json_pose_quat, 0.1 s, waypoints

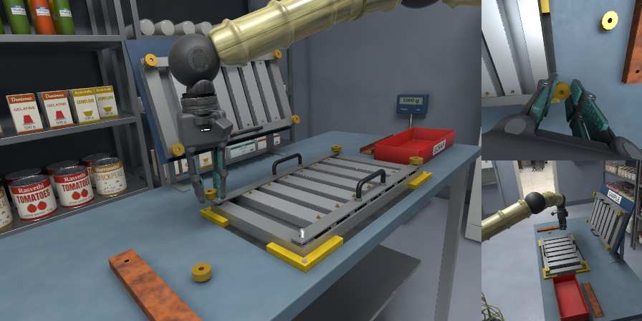R 903 67 85, 1 0 -100, 67 74 0, 25. Base. Camera 577 499 295, 48 -83 -29, -87 -48 -8
{"arm": {"position": [0.903, 0.067, 0.085], "rotation": [0.004, 0.359, 0.933, 0.001], "gripper": 0.025}, "base": [0.000, 0.000, 0.000]}

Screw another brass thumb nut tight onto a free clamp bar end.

{"arm": {"position": [0.901, 0.018, 0.091], "rotation": [0.004, 0.041, 0.999, -0.001], "gripper": 0.019}, "base": [0.000, 0.000, -0.001]}
